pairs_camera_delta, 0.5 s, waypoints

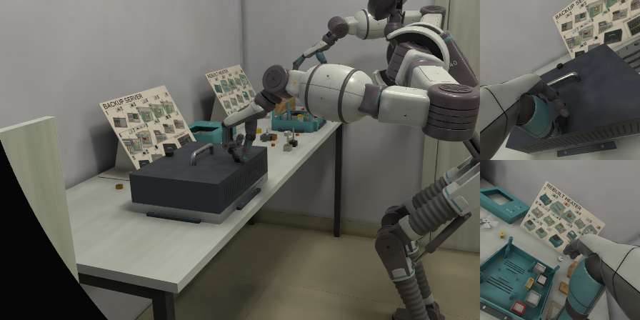R 349 -409 2381, 4 96 29, -92 -8 38, 119, tips 21 -28 143, 30 144 145, 6 145 145. L -1 -15 1452, -2 95 30, 99 6 -13, 0, tips 6 -45 153, 38 -73 155, 9 -55 88. Base. Camera 1325, -4 -96 -29

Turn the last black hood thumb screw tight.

R: position x=-2 y=+1 z=-1 rotation rx=-0.2 ry=+0.1 rz=-0.2 thumb thumb_x=+0 thumb_y=+0 thumb_z=+0 middle middle_x=+0 middle_y=-1 middle_z=+1 | L: position x=-1 y=+1 z=-1 rotation rx=-0.4 ry=+0.1 rz=-0.2 grip=+14 thumb thumb_x=+10 thumb_y=+11 thumb_z=+0 index index_x=-10 index_y=-11 index_z=+0 middle middle_x=+0 middle_y=+0 middle_z=-2 | base forward=+1 left=+1 turn_left=+0.0
